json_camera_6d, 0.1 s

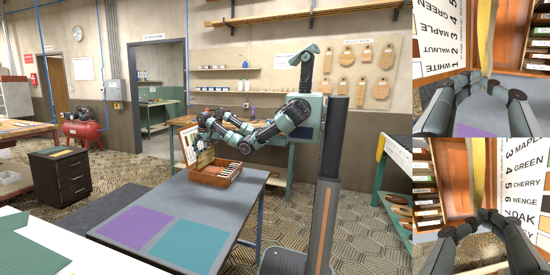R 47 44 1666, -23 95 21, -88 -30 36, 0, tips 0 -2 142, 12 1 145, -12 7 146. L -46 91 1475, -14 90 42, 89 30 -35, 0, tips 0 6 143, 12 -7 145, -12 -6 144. Base. Camera 1458, 0 -97 -24
{"right": {"position": [0.047, 0.044, 1.666], "rotation": [-0.405, 0.102, -0.909, -0.884, -0.296, 0.361], "gripper": 0.000, "thumb": [0.000, -0.002, 0.142], "index": [0.012, 0.001, 0.145], "middle": [-0.012, 0.007, 0.146]}, "left": {"position": [-0.046, 0.091, 1.475], "rotation": [0.445, -0.327, 0.834, 0.885, 0.302, -0.354], "gripper": 0.000, "thumb": [0.000, 0.006, 0.143], "index": [0.012, -0.007, 0.145], "middle": [-0.012, -0.006, 0.144]}, "base": [0.000, 0.000, 0.000]}

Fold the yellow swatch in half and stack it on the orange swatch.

{"right": {"position": [0.047, 0.044, 1.665], "rotation": [-0.405, 0.106, -0.908, -0.885, -0.295, 0.361], "gripper": 0.000, "thumb": [0.000, 0.003, 0.140], "index": [0.012, -0.005, 0.142], "middle": [-0.012, -0.001, 0.142]}, "left": {"position": [-0.047, 0.092, 1.474], "rotation": [0.445, -0.329, 0.833, 0.885, 0.302, -0.354], "gripper": 0.000, "thumb": [0.000, 0.000, 0.140], "index": [0.012, -0.001, 0.142], "middle": [-0.012, -0.002, 0.142]}, "base": [-0.005, -0.030, 0.000]}
